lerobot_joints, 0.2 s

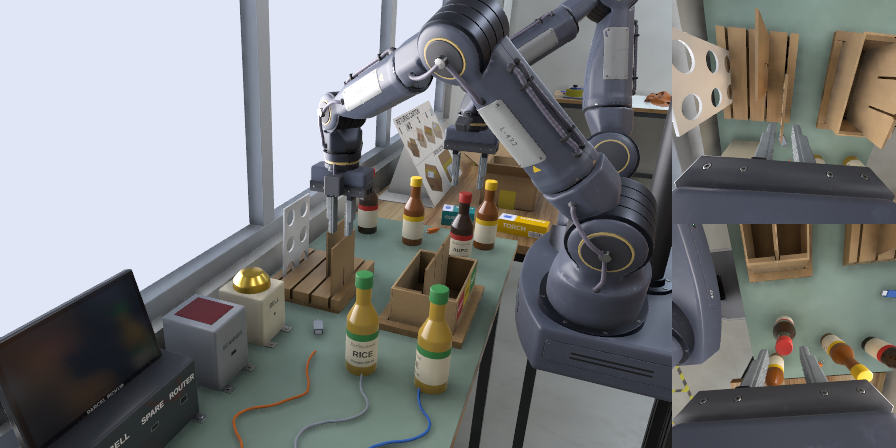R joints -4 7 12 124 -25 58 -58, 329 -175 200, 0 0 -100, 100 0 0, 44. L joints -4 40 17 87 -33 65 -56, 511 117 163, -1 0 -100, -100 1 1, 22. Torso joints 524. Base. Camera 134 1017 555, 37 -85 -37, -92 -40 2
{"right_j1.pos": -4.3, "right_j2.pos": 7.5, "right_j3.pos": 12.4, "right_j4.pos": 123.8, "right_j5.pos": -24.9, "right_j6.pos": 57.7, "right_j7.pos": -58.2, "right_grip.pos": 40, "left_j1.pos": -3.6, "left_j2.pos": 40.3, "left_j3.pos": 16.6, "left_j4.pos": 87.1, "left_j5.pos": -33.4, "left_j6.pos": 64.7, "left_j7.pos": -55.7, "left_grip.pos": 20, "t1.pos": 524.4, "forward.pos": 0.0, "left.pos": 0.0, "turn_left.pos": 0.0}

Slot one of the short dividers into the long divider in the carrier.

{"right_j1.pos": -4.2, "right_j2.pos": 7.4, "right_j3.pos": 12.4, "right_j4.pos": 123.8, "right_j5.pos": -24.8, "right_j6.pos": 57.7, "right_j7.pos": -58.3, "right_grip.pos": 40, "left_j1.pos": -3.5, "left_j2.pos": 40.8, "left_j3.pos": 16.4, "left_j4.pos": 87.7, "left_j5.pos": -33.9, "left_j6.pos": 63.4, "left_j7.pos": -55.4, "left_grip.pos": 20, "t1.pos": 524.4, "forward.pos": 0.0, "left.pos": 0.0, "turn_left.pos": 0.0}
